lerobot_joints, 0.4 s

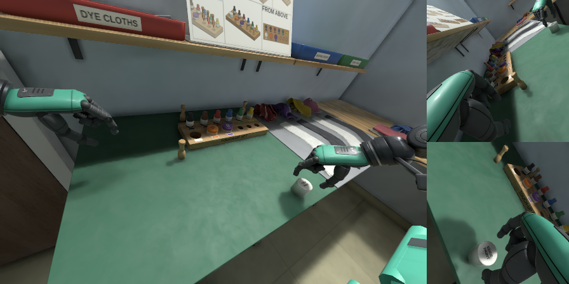R joints 98 138 -78 127 127 -60 -55, 324 -464 811, 3 -5 -100, 82 58 0, 39, tips 15 10 124, 15 84 125, 7 43 74, -10 41 66, -21 39 60. L joints 70 27 -26 96 92 -80 -38, 580 35 867, 5 -43 -90, -11 89 -43, 21, tips 15 -22 124, 15 -71 125, 6 -44 75, -10 -40 66, -22 -39 59. Torso joints 80. Base. Head -28 20. Camera 246 -44 1106, 64 -44 -62, -44 -88 17
{"right_j1.pos": 98.1, "right_j2.pos": 137.8, "right_j3.pos": -77.8, "right_j4.pos": 126.6, "right_j5.pos": 127.2, "right_j6.pos": -60.2, "right_j7.pos": -55.0, "right_grip.pos": 41, "right_thumb_x.pos": 15.2, "right_thumb_y.pos": 9.6, "right_thumb_z.pos": 124.4, "right_index_x.pos": 14.8, "right_index_y.pos": 84.1, "right_index_z.pos": 125.5, "right_middle_x.pos": 6.5, "right_middle_y.pos": 43.5, "right_middle_z.pos": 73.8, "right_ring_x.pos": -9.7, "right_ring_y.pos": 40.5, "right_ring_z.pos": 65.8, "right_little_x.pos": -21.4, "right_little_y.pos": 38.7, "right_little_z.pos": 59.7, "left_j1.pos": 70.4, "left_j2.pos": 27.0, "left_j3.pos": -25.6, "left_j4.pos": 95.9, "left_j5.pos": 92.2, "left_j6.pos": -80.0, "left_j7.pos": -38.1, "left_grip.pos": 21, "left_thumb_x.pos": 15.1, "left_thumb_y.pos": -22.0, "left_thumb_z.pos": 124.4, "left_index_x.pos": 15.5, "left_index_y.pos": -71.3, "left_index_z.pos": 125.5, "left_middle_x.pos": 6.5, "left_middle_y.pos": -44.0, "left_middle_z.pos": 74.7, "left_ring_x.pos": -10.0, "left_ring_y.pos": -40.0, "left_ring_z.pos": 65.8, "left_little_x.pos": -21.7, "left_little_y.pos": -38.8, "left_little_z.pos": 59.4, "t1.pos": 80.2, "forward.pos": 0.0, "left.pos": 0.0, "turn_left.pos": 0.0, "pan.pos": -28.1, "tilt.pos": 20.1}

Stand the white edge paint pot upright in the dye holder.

{"right_j1.pos": 98.2, "right_j2.pos": 137.7, "right_j3.pos": -79.9, "right_j4.pos": 126.9, "right_j5.pos": 126.6, "right_j6.pos": -58.6, "right_j7.pos": -55.8, "right_grip.pos": 41, "right_thumb_x.pos": 15.1, "right_thumb_y.pos": 10.2, "right_thumb_z.pos": 124.4, "right_index_x.pos": 15.5, "right_index_y.pos": 84.1, "right_index_z.pos": 125.5, "right_middle_x.pos": 6.6, "right_middle_y.pos": 43.4, "right_middle_z.pos": 73.1, "right_ring_x.pos": -9.7, "right_ring_y.pos": 40.3, "right_ring_z.pos": 65.1, "right_little_x.pos": -21.2, "right_little_y.pos": 38.6, "right_little_z.pos": 59.7, "left_j1.pos": 70.4, "left_j2.pos": 27.0, "left_j3.pos": -25.6, "left_j4.pos": 95.9, "left_j5.pos": 92.2, "left_j6.pos": -80.0, "left_j7.pos": -38.1, "left_grip.pos": 22, "left_thumb_x.pos": 15.2, "left_thumb_y.pos": -22.7, "left_thumb_z.pos": 124.4, "left_index_x.pos": 15.4, "left_index_y.pos": -71.1, "left_index_z.pos": 125.4, "left_middle_x.pos": 6.4, "left_middle_y.pos": -43.9, "left_middle_z.pos": 74.7, "left_ring_x.pos": -10.0, "left_ring_y.pos": -39.9, "left_ring_z.pos": 65.9, "left_little_x.pos": -21.5, "left_little_y.pos": -39.3, "left_little_z.pos": 59.3, "t1.pos": 80.2, "forward.pos": 0.0, "left.pos": 0.0, "turn_left.pos": 0.0, "pan.pos": -28.0, "tilt.pos": 20.1}
